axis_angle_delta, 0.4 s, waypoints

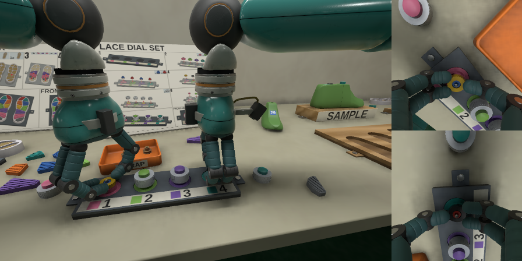R 437 -120 865, 0 -1 -100, -100 9 0, 16, tips 0 -18 129, 12 15 131, -12 14 130. L 453 58 866, -1 -1 -100, 69 -72 0, 14, tips 0 17 129, 12 -15 130, -12 -14 131. Base. Head -15 22. Camera 197 -24 1055, 90 -24 -37, -26 -97 0

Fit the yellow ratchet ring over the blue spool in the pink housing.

right position: 0.0 0.0 0.0; gripper: 2.4; thumb: 0.0 -0.4 0.0; index: 0.0 0.5 0.0; middle: 0.0 0.5 0.0
left position: 0.0 0.0 0.0; gripper: 2.3; thumb: 0.0 0.5 0.0; index: 0.0 -0.5 0.0; middle: 0.0 -0.5 0.0
head: -0.1 0.0
